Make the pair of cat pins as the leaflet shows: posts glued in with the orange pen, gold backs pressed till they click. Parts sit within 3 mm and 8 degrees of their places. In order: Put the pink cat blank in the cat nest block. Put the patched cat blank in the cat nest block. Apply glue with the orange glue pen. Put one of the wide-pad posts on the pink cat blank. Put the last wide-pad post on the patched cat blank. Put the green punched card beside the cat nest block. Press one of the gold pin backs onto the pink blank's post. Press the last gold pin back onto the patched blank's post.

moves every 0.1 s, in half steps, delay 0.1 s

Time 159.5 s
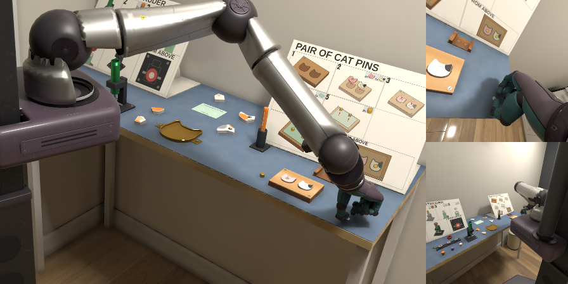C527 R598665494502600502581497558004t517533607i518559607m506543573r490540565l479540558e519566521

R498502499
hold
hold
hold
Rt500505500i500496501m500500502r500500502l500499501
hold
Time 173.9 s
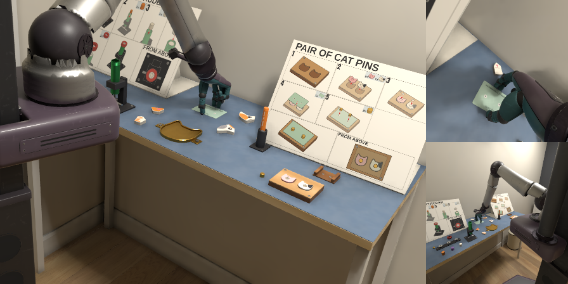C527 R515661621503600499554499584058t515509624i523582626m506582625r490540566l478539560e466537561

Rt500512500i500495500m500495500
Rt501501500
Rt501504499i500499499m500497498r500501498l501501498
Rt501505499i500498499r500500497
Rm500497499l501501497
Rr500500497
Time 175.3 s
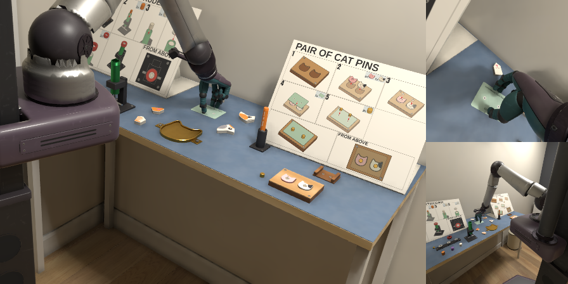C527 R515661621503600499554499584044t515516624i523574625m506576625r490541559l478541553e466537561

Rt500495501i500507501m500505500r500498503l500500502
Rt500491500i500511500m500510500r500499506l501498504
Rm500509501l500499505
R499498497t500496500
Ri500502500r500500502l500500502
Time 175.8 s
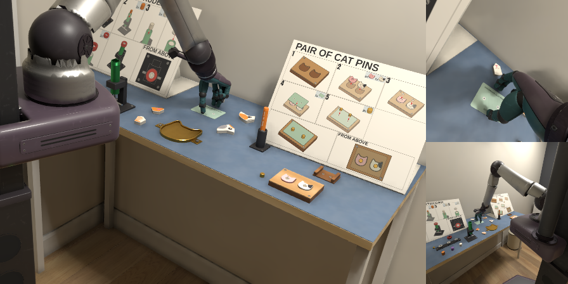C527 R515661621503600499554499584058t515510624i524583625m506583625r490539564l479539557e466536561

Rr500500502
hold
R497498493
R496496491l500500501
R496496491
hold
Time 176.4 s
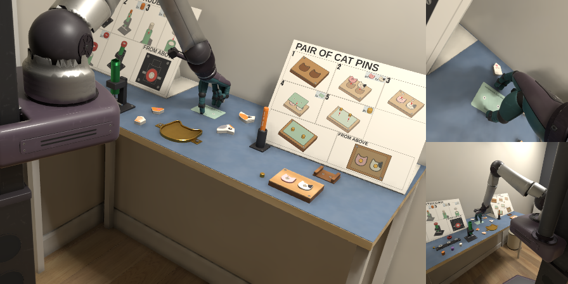C527 R515661620503600499554499584061t515509625i524585625m506585625r490540566l478539560e465536561

hold
hold
R497500493
R496500491503502499500
R496504491
R497508493
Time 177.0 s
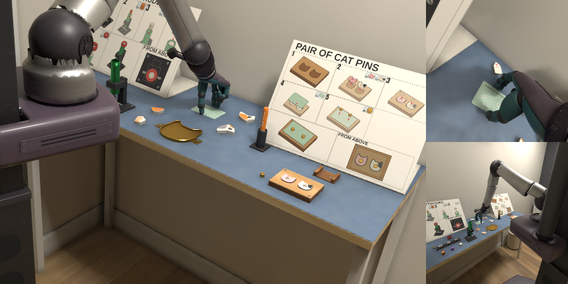C527 R514661619503600500555498584061t515509625i524585625m506585625r490540566l478539560e464536561

R498508496500502500500
R499504497
hold
hold
R499504497
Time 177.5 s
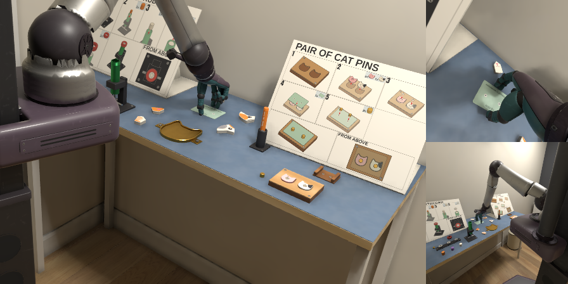C527 R514661619503600500555499583061t514509624i524585625m506585625r490540566l478539560e463537562

R499504497500500500500t501500500
hold
hold
hold
hold
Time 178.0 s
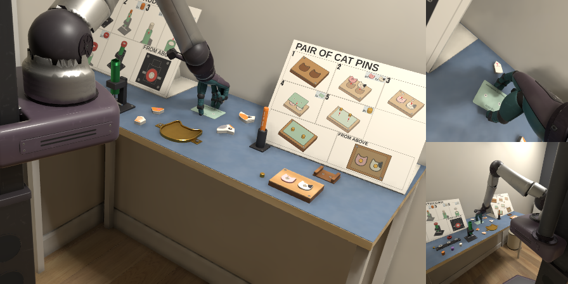C527 R514661619503600499555499583061t514509624i524585625m506585625r490540566l478539560e464537562

R499502497t501506500i500494500m500494500
R499502497500500500500t501512500i500488500m500488500
Ri500488500m500488500
Rt501506500i500499500m500500499r500501499l501500499
Rt501503500i500502500m500501499r500500498l501500498
Rr500500497l501500497
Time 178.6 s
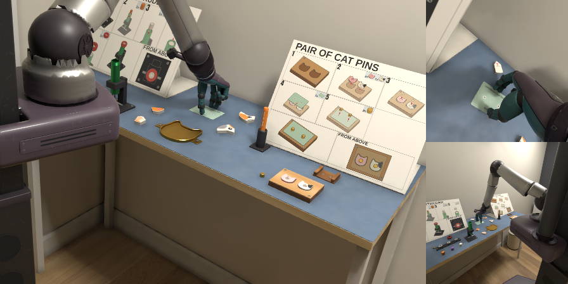C527 R514661619502600499555500583047t515515624i524576625m506577625r490540566l479539559e464536561

Rt501504500i500499500m500498500r500500497
Rl500501498
Rm500498500r500501498
Rt501505500i500499500
Ri500499500m500499500
R499498497500500500500i500499500m500499500
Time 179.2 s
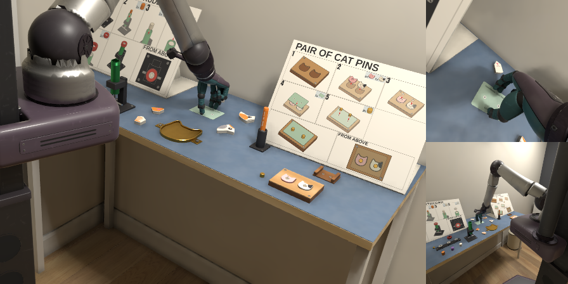C527 R514661619502600499555500583045t514516625i524575625m506576625r490541562l479540556e465536561

Ri500499500m500499500
Rm500499500
hold
hold
R501496498
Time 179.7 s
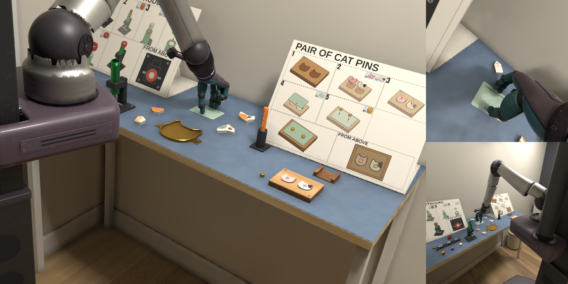C527 R514661619502600498555500583041t515519625i524575625m506574625r490541562l479540556e465536561

R501492498r500500501l500499501
R501490498t500499500m500501500r500500502l500500502
R499490497t500493500i500506500m500506500r500500504l500500502
R500492496500504500500t500492500i500508500m500508500r500500502l500500502
R500494496499508497500t500493500r500500502
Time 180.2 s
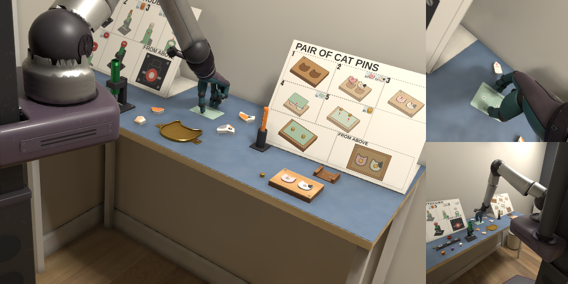C527 R514660619502600499555500583047t515516625i524578625m506578625r490541565l479540558e465535560

R503496495499512497500i500503500
R503498495498514496500l500499501
R504500493498516496500
R504500493498516496500
R504500493498516496500
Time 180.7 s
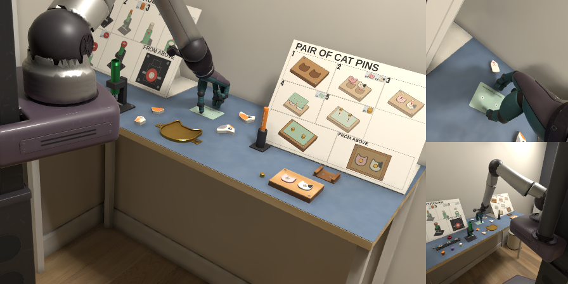C527 R515660618504600497562500578056t515511625i524582625m506582625r490541566l478539560e460536562

R503498495498516496500
R504498493498516496500
R503498495499516494500
R504498493500516496500
R503498495499514497500
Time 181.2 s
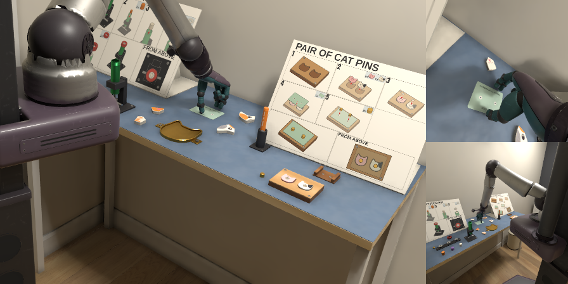C527 R516660618506600495570499571056t515511625i524582625m506582625r490541566l478539560e454538565

hold
hold
hold
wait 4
R499502497501500498500
R499506497502500497500
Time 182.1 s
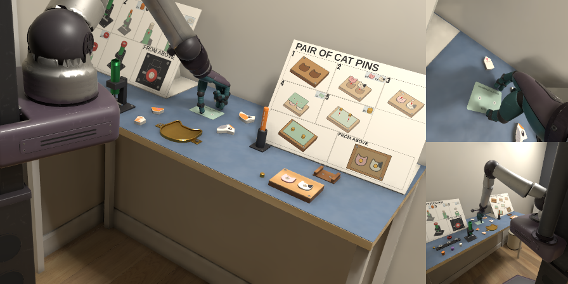C527 R516660617506600494574499567056t515511625i524582625m506582625r490541566l478539560e451539566

R498510496
R498510496
hold
hold
hold
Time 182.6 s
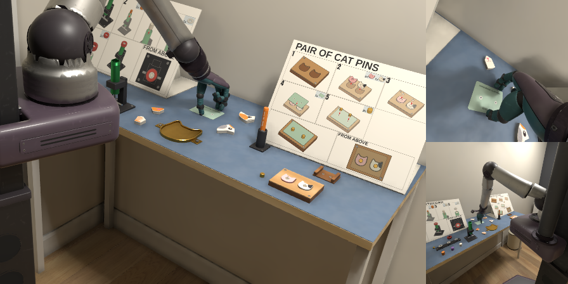C527 R516661617508600495574497567056t515511624i524582625m506582625r490541566l478539560e448541568

R499504497
R499504497497500501500
hold
hold
R500504496
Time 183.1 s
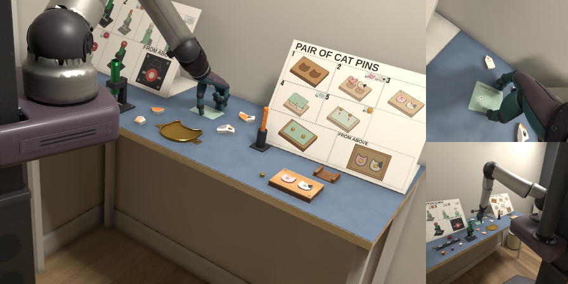C527 R516661617507600494574499567056t515511624i524582625m506582625r490541566l478539560e449541567

hold
hold
Rt500505500i500495500m500495500
hold
hold
Rt500505500i500495500m500496500
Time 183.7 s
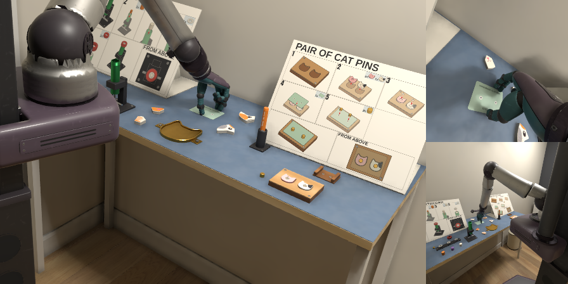C527 R516661617507600494574499567052t515512624i524580625m506578625r490541566l478539560e450541567

Ri500495500
Rt500501500i500499500m500501500
Rt501506500i500497500m500499500r500500499l501500499
Rt501507500m500498500r500500497l501500497
hold
Rt501507499i500497499m500497499r500500497l501500497
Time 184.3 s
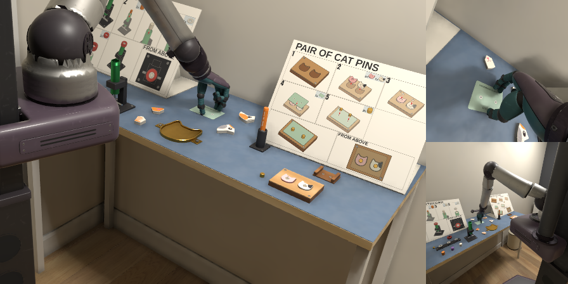C527 R516661617507600494574499567046t515515625i524576626m506574625r490540564l479539558e450541567

Rt501507499i500496499m500498500r500500497
hold
Rr500501498l500501498
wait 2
R499498497r499501499l500501499
R499490497
R499484497
R499480497
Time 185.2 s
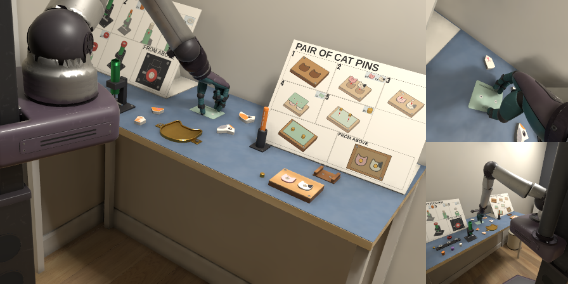C527 R516661617507600494574499567041t515518624i524575625m506572625r490542559l479541554e450540567

R499482497t499500500i500501500m500502500r500499504l500499504
Ri500501501
Rr500500504
Rr500500502l500500502
R499498497r500500502
Rt500492501i500508500m500508501l500500501
